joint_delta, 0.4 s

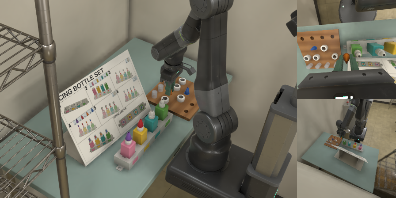R joints 23 22 116 -1 41 -22, 329 -185 157, 0 -1 -100, 0 100 -1, 19. Torso joints 487. Base. Camera -210 1024 1242, 35 -67 -65, -86 -51 6

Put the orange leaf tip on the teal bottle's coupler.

R329436542508522658481 B500500500
